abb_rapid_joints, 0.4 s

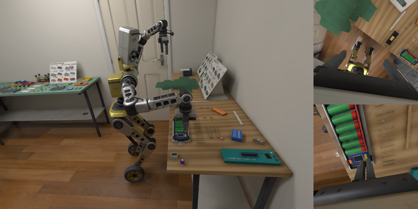R joints 70 83 -61 82 -94 99 -82, 387 -544 67, 0 0 -100, 98 -18 0, 6. L joints 157 14 -119 70 -28 108 -119, 358 80 409, 0 0 -100, 21 -98 0, 110. Torso joints 311. Base. Camera 221 -1248 612, 2 89 -46, 99 -7 -9
T_ROB_R: MoveAbsJ [69.7,82.9,-61.1,82.0,-93.6,98.5,-81.7], vmax, fine, tool0;
T_ROB_R: g_MoveTo 5.8;
T_ROB_L: MoveAbsJ [156.7,13.7,-118.7,69.6,-28.4,108.3,-119.1], vmax, fine, tool0;
T_ROB_L: g_MoveTo 110.0;
Set_torso [311.4];
Set_base [0.0,0.0,0.0];

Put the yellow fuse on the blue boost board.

T_ROB_R: MoveAbsJ [68.9,82.9,-61.6,82.0,-93.6,97.3,-81.6], vmax, fine, tool0;
T_ROB_R: g_MoveTo 0.0;
